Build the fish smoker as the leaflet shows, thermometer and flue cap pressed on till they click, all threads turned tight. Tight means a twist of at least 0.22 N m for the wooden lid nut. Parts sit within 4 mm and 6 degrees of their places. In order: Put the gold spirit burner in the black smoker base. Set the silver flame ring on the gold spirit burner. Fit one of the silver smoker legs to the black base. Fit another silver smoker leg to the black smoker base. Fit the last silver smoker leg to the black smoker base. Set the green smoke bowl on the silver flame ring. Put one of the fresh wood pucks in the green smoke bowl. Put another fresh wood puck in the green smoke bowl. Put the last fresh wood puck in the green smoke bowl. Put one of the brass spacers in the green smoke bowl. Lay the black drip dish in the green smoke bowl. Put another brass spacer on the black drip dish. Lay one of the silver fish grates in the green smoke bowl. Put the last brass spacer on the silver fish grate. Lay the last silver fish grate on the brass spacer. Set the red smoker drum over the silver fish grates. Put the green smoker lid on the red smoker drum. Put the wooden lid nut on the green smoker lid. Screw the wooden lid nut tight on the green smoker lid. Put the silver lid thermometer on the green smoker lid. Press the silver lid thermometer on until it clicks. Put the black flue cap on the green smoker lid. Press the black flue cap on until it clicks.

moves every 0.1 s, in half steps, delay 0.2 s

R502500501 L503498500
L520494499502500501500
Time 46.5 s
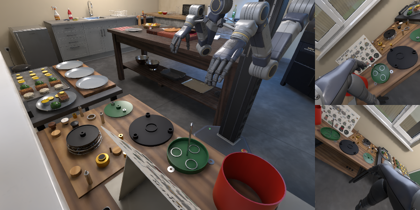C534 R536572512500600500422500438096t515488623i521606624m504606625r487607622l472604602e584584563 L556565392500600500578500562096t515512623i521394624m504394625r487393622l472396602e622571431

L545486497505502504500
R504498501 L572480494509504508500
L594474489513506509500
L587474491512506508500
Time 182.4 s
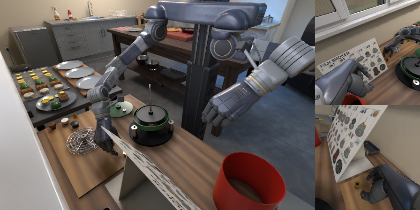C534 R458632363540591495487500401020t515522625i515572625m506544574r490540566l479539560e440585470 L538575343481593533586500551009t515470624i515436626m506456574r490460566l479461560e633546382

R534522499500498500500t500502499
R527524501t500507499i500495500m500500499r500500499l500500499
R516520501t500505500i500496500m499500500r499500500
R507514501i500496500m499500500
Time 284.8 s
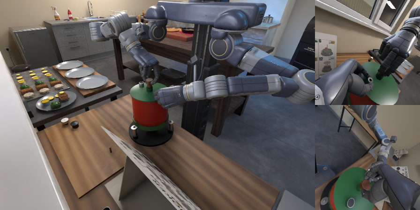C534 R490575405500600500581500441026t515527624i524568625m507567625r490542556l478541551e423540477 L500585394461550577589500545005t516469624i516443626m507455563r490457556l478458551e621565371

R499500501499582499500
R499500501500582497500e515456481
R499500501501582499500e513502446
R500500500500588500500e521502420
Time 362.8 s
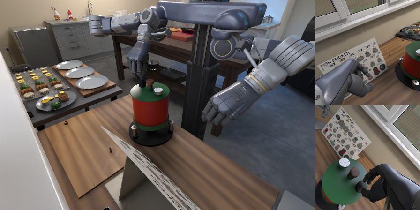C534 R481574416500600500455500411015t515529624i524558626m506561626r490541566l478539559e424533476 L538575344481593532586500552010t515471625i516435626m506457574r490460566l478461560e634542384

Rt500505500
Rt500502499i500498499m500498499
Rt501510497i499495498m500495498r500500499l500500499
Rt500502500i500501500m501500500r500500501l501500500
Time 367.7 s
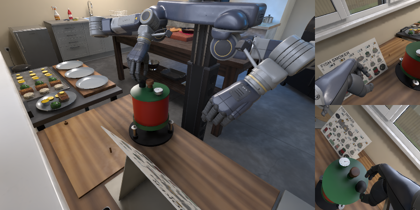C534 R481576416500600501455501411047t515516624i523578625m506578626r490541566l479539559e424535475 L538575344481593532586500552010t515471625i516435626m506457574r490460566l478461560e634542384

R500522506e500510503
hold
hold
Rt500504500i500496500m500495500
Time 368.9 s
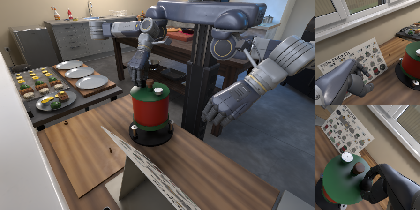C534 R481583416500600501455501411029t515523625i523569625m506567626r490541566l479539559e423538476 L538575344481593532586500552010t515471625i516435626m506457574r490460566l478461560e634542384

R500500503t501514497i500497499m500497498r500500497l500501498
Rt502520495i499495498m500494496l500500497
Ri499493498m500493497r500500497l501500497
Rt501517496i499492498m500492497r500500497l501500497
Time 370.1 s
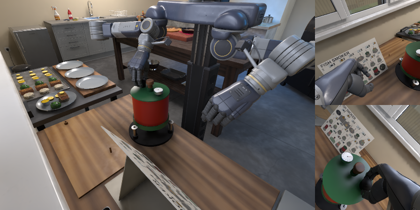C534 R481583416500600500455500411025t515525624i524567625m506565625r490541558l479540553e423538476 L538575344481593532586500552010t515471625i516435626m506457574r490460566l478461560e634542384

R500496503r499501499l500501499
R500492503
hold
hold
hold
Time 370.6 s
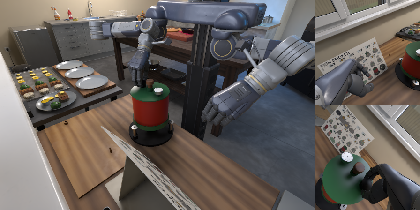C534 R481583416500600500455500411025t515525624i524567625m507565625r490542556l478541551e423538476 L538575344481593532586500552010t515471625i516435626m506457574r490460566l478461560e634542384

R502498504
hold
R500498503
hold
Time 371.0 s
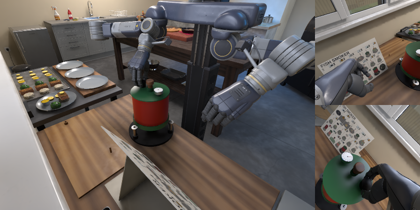C534 R481583416500600500455500411025t515526624i524567625m507565625r490542556l478541551e423538476 L538575344481593532586500552010t515471625i516435626m506457574r490460566l478461560e634542384

Rt501514496i499493498m499493497r500501500
Rt500506499i500497499m500497499
Rt500499500i500501500m500501500r500499500
Rt500498500i500502500m500502500r500499500
Rt500498500i500503500m500503500
Rt500498500i500503500m500503500
Ri500501500
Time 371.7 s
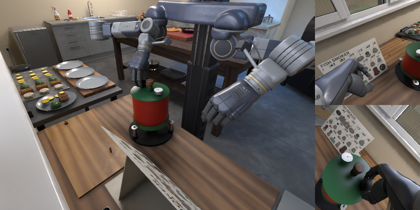C534 R481583416500600500455500411030t515523624i524569625m506567625r490542556l478541551e423538476 L538575344481593532586500552010t515471625i516435626m506457574r490460566l478461560e634542384

hold
Rt500498500i500501500m500502500
Ri500503500m500505500r500500503l500500503
Rr500499503l500499503
Rr500499507l501498506
Rt500498500i500502500m500502500l500500503
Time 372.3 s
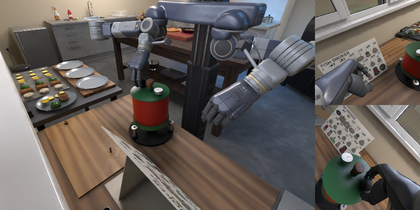C534 R481583416500600500455500411036t515520624i524572625m506571625r490541557l478541552e423538476 L538575344481593532586500552010t515471625i516435626m506457574r490460566l478461560e634542384

R500498503t500497500i500503500m500503500r500500504l500500503
R499496501t500498500m500502500r500500502
R499490499t500497500i500503500m500503500r500500502l500500502
R500482500l501500501
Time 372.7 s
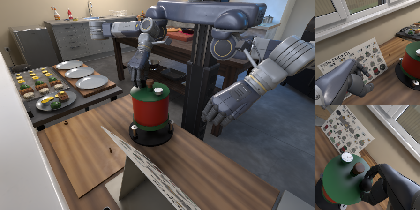C534 R481583416500600500455500411042t515518624i524575625m506575626r490540564l478540557e423538476 L538575344481593532586500552010t515471625i516435626m506457574r490460566l478461560e634542384

R500470503l501500501
R502456504t500499500i500501500m500501500
R502450504l500499501
R499450504t500498500i500502500m500502500
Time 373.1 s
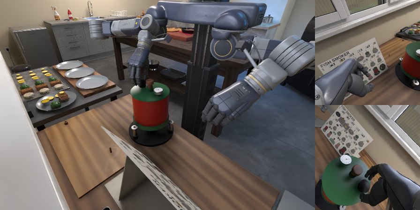C534 R481579415500600500455500411047t515516624i524578625m506578626r490540566l479540558e423537476 L538575344481593532586500552010t515471625i516435626m506457574r490460566l478461560e634542384

R493452510e499476513
R485454519t500498500i500502500m500502500e495468534
R474460530t500497500i500503500m500503500e491478553
R466464539m500502500e490486568
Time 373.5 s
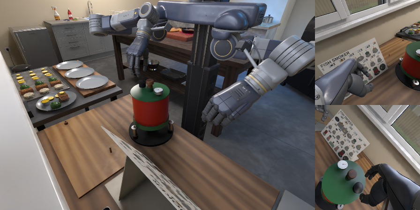C534 R480568416500600500455500411050t515514624i524580625m506580626r490540566l478539559e424532476 L538575344481593532586500552010t515471625i516435626m506457574r490460566l478461560e634542384

R461466543t501495500i500504500m500504500e490496574
R461466543t501498500i500502500m500502500e493508568
R461466543t500495500i500505500m500505500e496516562
R463466542t500498500i500502500m500502500
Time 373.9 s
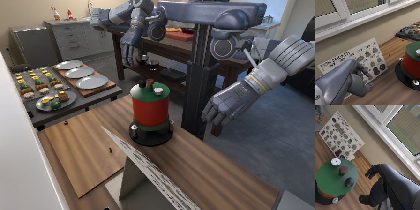C534 R473559424500600500455500411057t515511624i524583625m506583626r490540566l478539559e422528490 L538575344481593532586500552010t515471625i516435626m506457574r490460566l478461560e634542384

R470472535500500500500t500495500i500504500m500504500
R478480526
R488490516
R496496507t500499500
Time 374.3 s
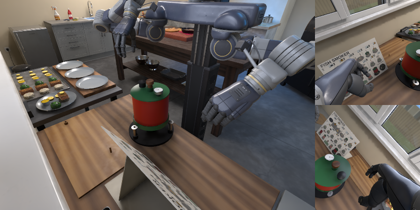C534 R465552432500600500455500411065t515507624i524587625m507587626r490540566l478539559e422532502 L538575344481593532586500552010t515471625i516435626m506457574r490460566l478461560e634542383

hold
hold
hold
hold
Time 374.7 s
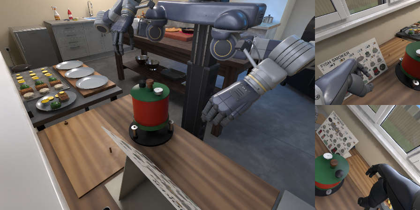C534 R463551434500600500455500411069t515504624i524589625m507589626r490540566l478539559e422533505 L538575344481593532586500552010t515471625i516435626m506457574r490460566l478461560e634542383

hold
hold
hold
hold
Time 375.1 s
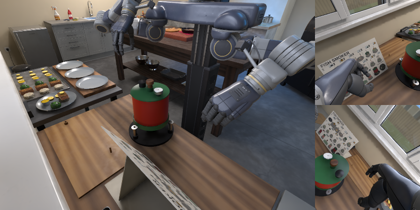C534 R463551434500600500455500411069t515504624i524589625m507589626r490540566l478539559e422533505 L538575344481593532586500552010t515471625i516435626m506457574r490460566l478461560e634542383

hold
hold
hold
hold
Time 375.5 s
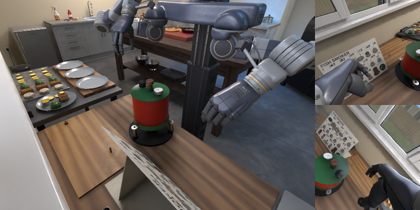C534 R463551434500600500455500411069t515504624i524589625m507589626r490540566l478539559e422533505 L538575344481593532586500552010t515471625i516435626m506457574r490460566l478461560e634542383

done
